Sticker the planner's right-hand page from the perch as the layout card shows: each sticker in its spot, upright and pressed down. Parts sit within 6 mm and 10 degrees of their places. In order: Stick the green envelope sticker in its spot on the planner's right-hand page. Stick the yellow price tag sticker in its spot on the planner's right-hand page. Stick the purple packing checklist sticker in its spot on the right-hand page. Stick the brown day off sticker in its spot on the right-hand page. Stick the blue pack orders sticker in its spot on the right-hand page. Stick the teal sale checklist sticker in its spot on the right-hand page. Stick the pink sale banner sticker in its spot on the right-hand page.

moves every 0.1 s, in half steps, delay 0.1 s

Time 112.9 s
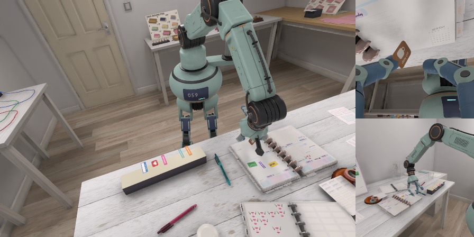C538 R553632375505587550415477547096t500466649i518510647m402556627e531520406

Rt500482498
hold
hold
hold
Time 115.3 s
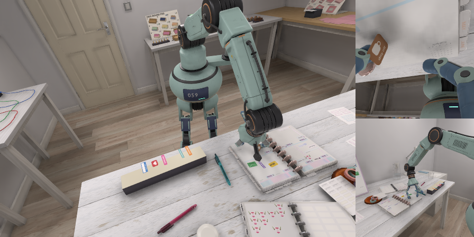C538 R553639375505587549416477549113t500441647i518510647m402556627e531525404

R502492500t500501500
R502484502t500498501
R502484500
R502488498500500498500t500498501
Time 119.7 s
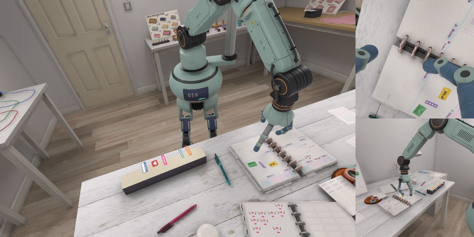C538 R576628372507598520527517405113t500440647i518510647m402556627e541508416

R523502499485436486500
R523500499485434486500
R522502501486434489500
R520506500486436489500
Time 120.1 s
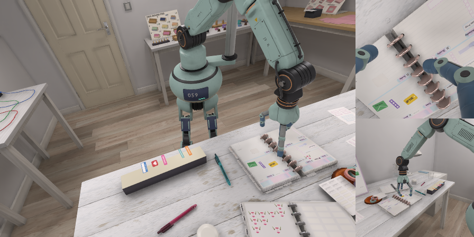C538 R581628372508599513570503429113t500440647i518510647m402556627e543506418

R520508502488438491500
R518510504487438493500
R517512506487438493500
R515514505489440494500
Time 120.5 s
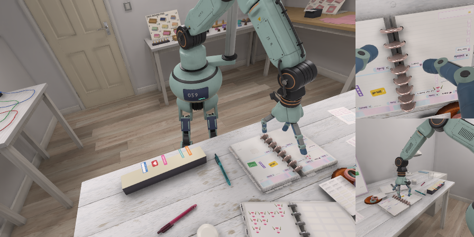C538 R586630372510599507595493470113t500440647i518510647m402556627e545506419

R513512505489446495500
R513510505491452496500
R509508504493464496500
R506506501494476499500
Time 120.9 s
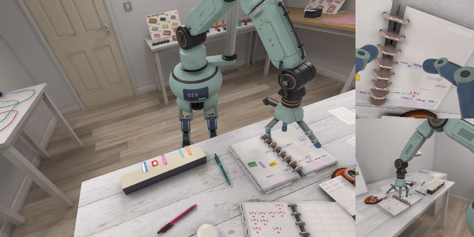C538 R589632373511599504599488513113t500440647i518510647m402556627e547507420

R502502500498488500500
hold
hold
Rt500492500i510506500
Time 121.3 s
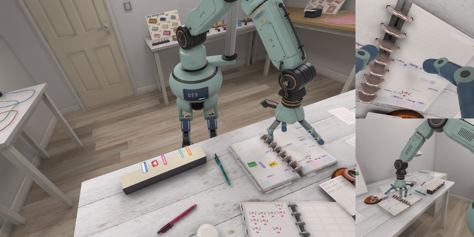C538 R590633373512599503596488524113t500440647i518510647m402556627e547507420

Rt500490500i512507501
Rt500481496i519511504
Rt500475491i519511503
Rt500478491i519511501
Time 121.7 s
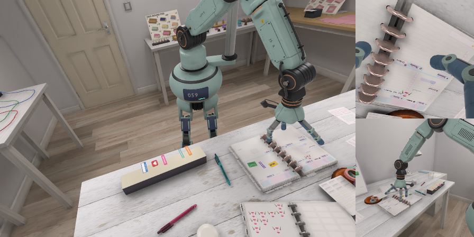C538 R590633373512599503596488524130t500428646i530517649m402556627e547507420

Rt500485493i520511499
Rt500491496i520511498
Rt500492496i519511496
Rt500491495i519511494
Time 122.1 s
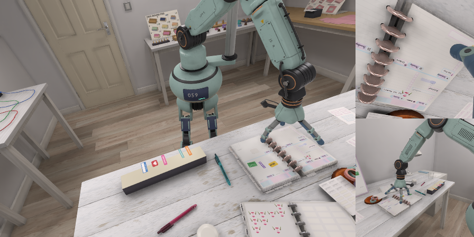C538 R590633373512599503596488524142t500404636i555531650m402556627e547507420

Rt500489493i519511492
Rt500490493i518511491
Ri518510489
R500504500i516509489
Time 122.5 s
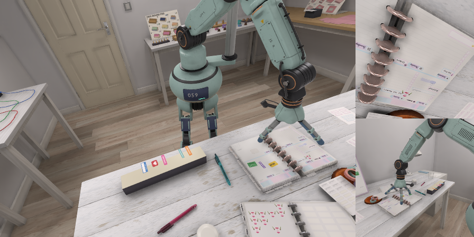C538 R590633373512599503596488524142t500392629i578545642m402556627e547507420

R502514498i512507490
R502526498500502500500i509506492
R503532497
R501530496498502500500i503502497
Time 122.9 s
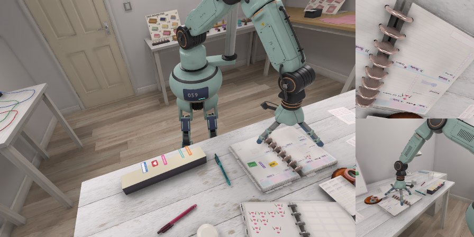C538 R590636373512599503597488523142t500389626i595555630m402556627e548509419

R500528498
R500524498500502500500
R500518500
R500514500
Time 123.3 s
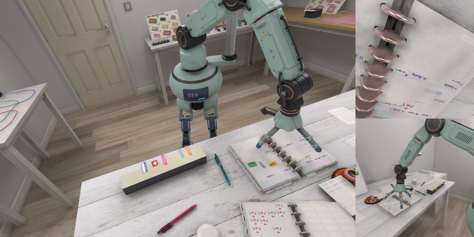C538 R590642373512599502597488522142t500389626i597557627m402556627e550514417

hold
hold
hold
R500502500
R500504500500500502500
